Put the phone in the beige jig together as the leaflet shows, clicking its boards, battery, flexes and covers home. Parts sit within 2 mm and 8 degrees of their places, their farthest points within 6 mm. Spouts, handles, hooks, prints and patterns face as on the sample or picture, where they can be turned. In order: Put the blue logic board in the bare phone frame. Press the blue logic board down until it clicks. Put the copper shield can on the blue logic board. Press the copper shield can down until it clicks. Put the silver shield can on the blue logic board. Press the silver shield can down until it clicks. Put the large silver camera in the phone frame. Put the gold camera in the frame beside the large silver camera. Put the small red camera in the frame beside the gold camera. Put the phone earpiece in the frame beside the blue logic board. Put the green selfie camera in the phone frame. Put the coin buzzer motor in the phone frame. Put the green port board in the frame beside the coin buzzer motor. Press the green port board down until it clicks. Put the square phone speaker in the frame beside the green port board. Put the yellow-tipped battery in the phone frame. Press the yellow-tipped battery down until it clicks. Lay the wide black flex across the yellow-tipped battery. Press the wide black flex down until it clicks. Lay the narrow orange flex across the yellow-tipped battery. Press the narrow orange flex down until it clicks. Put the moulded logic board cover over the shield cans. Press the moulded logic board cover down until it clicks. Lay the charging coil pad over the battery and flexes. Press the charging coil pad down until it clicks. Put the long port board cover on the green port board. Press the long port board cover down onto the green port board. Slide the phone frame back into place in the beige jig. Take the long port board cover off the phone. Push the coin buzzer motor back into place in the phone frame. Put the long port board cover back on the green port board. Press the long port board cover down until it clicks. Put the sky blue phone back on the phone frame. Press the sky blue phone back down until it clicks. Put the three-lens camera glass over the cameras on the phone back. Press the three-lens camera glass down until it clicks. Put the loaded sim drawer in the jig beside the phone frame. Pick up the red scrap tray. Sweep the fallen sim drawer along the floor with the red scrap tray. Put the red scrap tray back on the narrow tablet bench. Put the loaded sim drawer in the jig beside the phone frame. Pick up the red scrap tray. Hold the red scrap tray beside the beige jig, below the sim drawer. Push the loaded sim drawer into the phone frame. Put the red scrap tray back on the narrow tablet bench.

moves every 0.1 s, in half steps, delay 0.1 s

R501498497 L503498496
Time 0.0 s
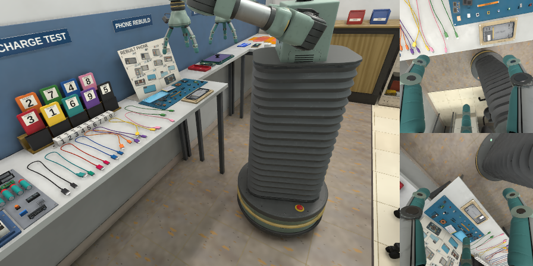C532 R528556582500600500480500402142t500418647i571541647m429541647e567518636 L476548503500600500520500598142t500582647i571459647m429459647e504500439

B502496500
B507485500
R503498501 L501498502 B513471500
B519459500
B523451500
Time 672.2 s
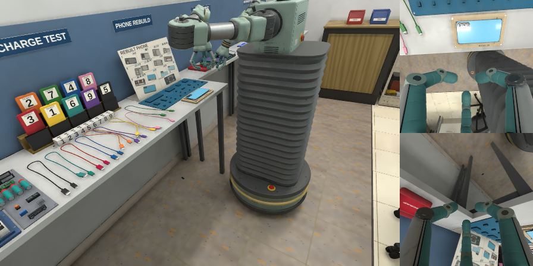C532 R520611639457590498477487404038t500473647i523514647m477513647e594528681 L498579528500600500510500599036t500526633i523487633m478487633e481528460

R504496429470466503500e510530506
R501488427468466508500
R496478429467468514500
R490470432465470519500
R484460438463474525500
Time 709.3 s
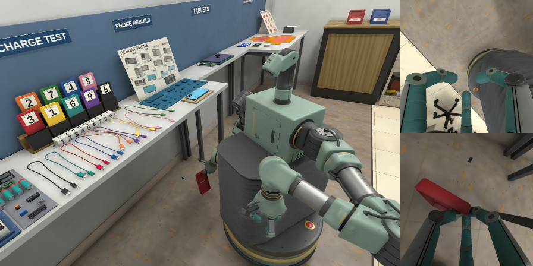C532 R488773547465585539574500568000t500490646i505503646m495503646e558687559 L542664361500600500418500558036t500526633i523487633m478487633e593612313

R453502572516500516500e479500503
R453502569515500515500
R455504568515500515500
R454506566515500515500
R455508563514500513500
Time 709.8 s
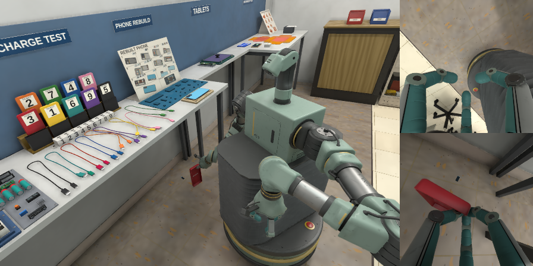C532 R477774562456576548574500568000t500490646i505503646m495503646e552686560 L542664361500600500418500558036t500526633i523487633m478487633e593612313

R457508563514500513500
R461514558511500512500
R468522550510500510500
R473524538508500507500
R480522527506500506500
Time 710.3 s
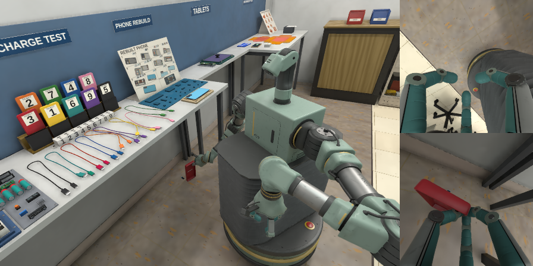C532 R467778577449565556574500568000t500490646i505503646m495503646e544688558 L542664361500600500418500558036t500526633i523487633m478487633e593612313

R492514514
Rt500520488i477486481m525486480
Rt500521487i476485479m526485478
Rt500522486i474485477m527484476
Ri474485478
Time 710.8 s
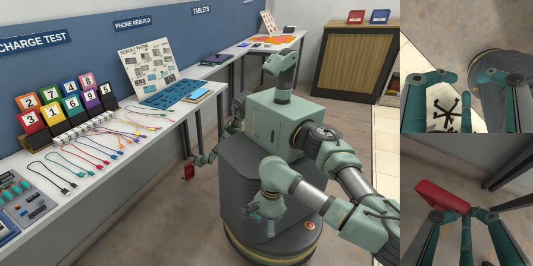C532 R465781580447563557574500568000t500490646i505503646m495503646e540690556 L542664361500600500418500558036t500526633i523487633m478487633e593612313

Re503506494
R498498501e515514485
Re524522473
Re528526468
Re528524464
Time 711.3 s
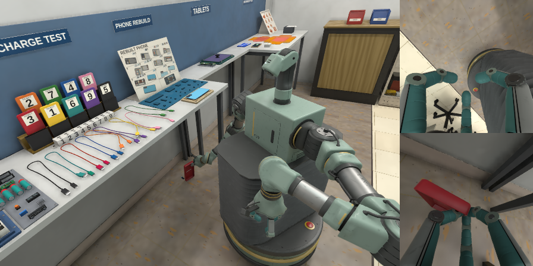C532 R464781580448563557574500567000t500490646i505503646m495503646e543692553 L542664361500600500418500558036t500526633i523487633m478487633e593612313

Re524524461
R500496500501500502500e523524458
Re518522463
hold
hold
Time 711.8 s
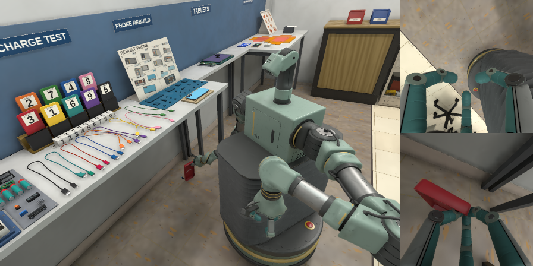C532 R465781580448563557574500567000t500490646i505503646m495503646e549698545 L542664361500600500418500558036t500526633i523487633m478487633e593612313

hold
R502498499
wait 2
B501498500
B506489499
B514475499
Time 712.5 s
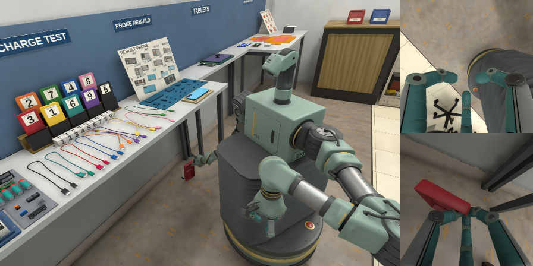C532 R465780580447563557574500568000t500490646i505503646m495503646e549698544 L542664361500600500418500558036t500526633i523487633m478487633e593612313

R498504501 B521462499
B525455498
B525454498
B522460498
B516472499
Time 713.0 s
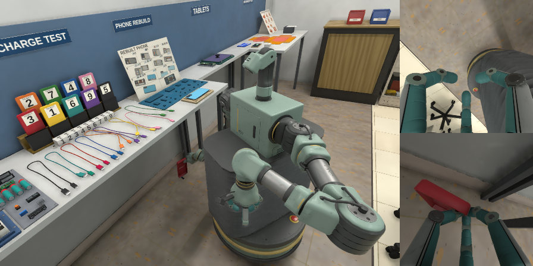C532 R449781591448563558574500567000t500490646i505503646m495503646e531698556 L525664372500600500419500558036t500526633i523487633m478487633e573612325

B507487499
hold
hold
hold
hold
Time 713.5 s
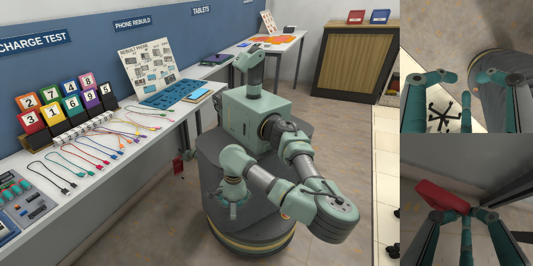C532 R441780598448563558574500567000t500490646i505503646m495503646e525698561 L516664378499600500419500559036t500526633i523487633m478487633e567612329

hold
hold
hold
R500500500
R499504498
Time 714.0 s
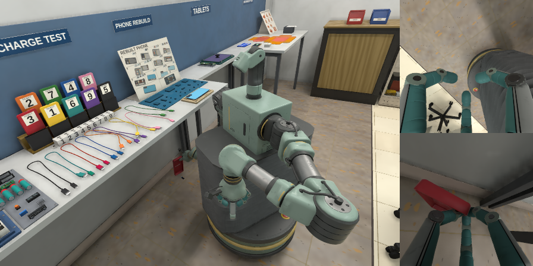C532 R441781598448563558574500567000t500490646i505503646m495503646e525698561 L516664378500600500419500559036t500526633i523487633m478487633e566612329

R498508496e488500502
R498510496
R496508497
R496510497
R496510497
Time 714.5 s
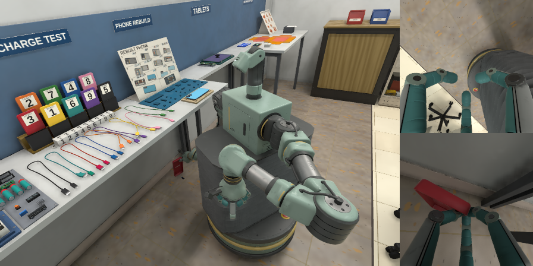C532 R440783597448563558574500567000t500490646i505503646m495503646e522698560 L516664378500600500419500559036t500526633i523487633m478487633e566612329

R496510497
R498508496
R499506498
hold
R500502500
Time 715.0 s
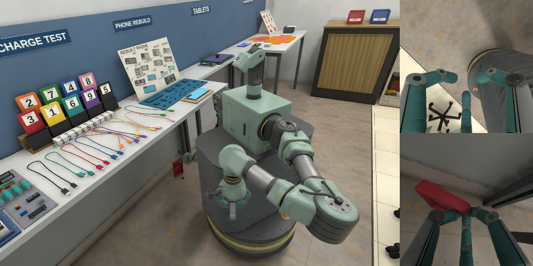C532 R439786596448563558574500567000t500490646i505503646m495503646e520699559 L516664378500600500419500559036t500526633i523487633m478487633e566612329

hold
R500502500
hold
R500500500
R500500500
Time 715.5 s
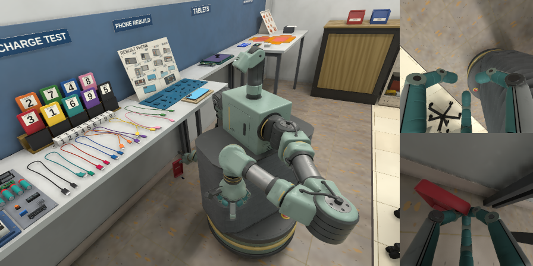C532 R439786596448563558574500567000t500490646i505503646m495503646e519700558 L516664378500600500419500559036t500526633i523487633m478487633e566612329

hold
R502500499
R502500499
R502502499
R500502500
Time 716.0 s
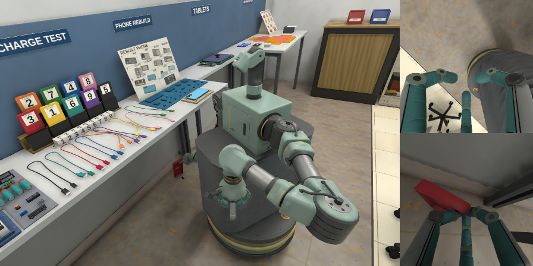C532 R439787596448563558574500567000t500490646i505503646m495503646e519700558 L516664378500600500419500559036t500526633i523487633m478487633e566612329

hold
R500500500
R500500500
R500500500
R500500500
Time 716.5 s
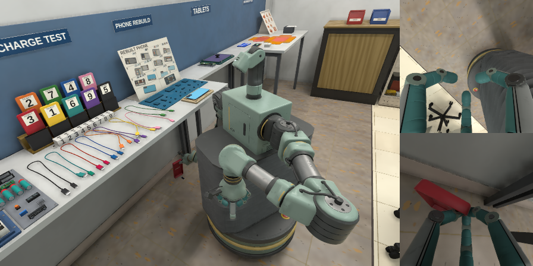C532 R439788596448563558574500567000t500490646i505503646m495503646e518700557 L516664378500600500419500559036t500526633i523487633m478487633e566612329

R500500500
R500502500
hold
R500498500
hold
hold
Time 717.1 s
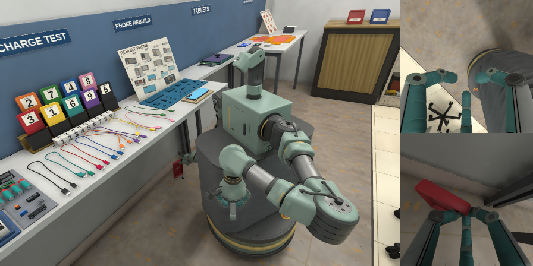C532 R439788596448563558574500567000t500490646i505503646m495503646e518700557 L516664378500600500419500559036t500526633i523487633m478487633e566612329

R501498502
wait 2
R504498498
R506498494
R509498491
R510498490
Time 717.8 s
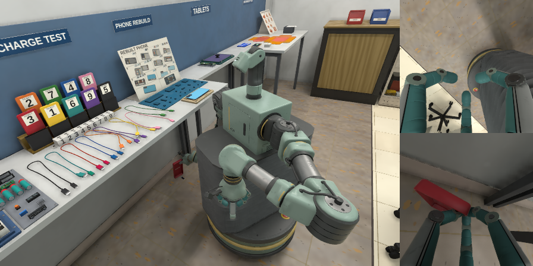C532 R440788596448563558574500567000t500490646i505503646m495503646e518700557 L516664378500600500419500559036t500526633i523487633m478487633e566612329

R512498489
R514498488
R515496485
R518496483
R520498482
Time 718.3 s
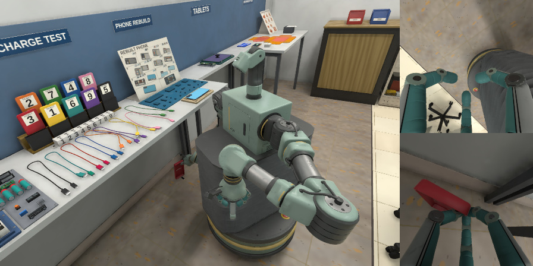C532 R443788593448563558574500567000t500490646i505503646m495503646e522700557 L516664378500600500419500559036t500526633i523487633m478487633e566612329

R522498481
R519498480t500517491i480488485m521488484
R519498480t500515491i482489486m520488485
R518498483
R517498486t500518489i479487483m523487482
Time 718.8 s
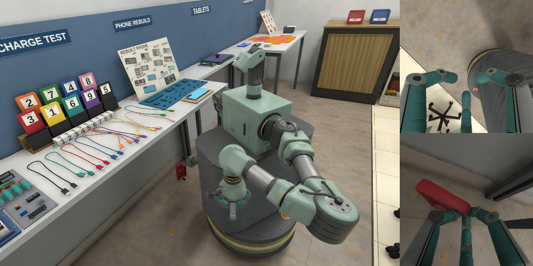C532 R447788588448563558574500567000t500489646i505503646m495503646e527701555 L516664378500600500419500559036t500526633i523487633m478487633e566612329

R512498489t500520488i476486481m525486480
R509498491t500522486i474485477m527484476
R506498494
Ri474485478
Rt500517491i480488485m521488484
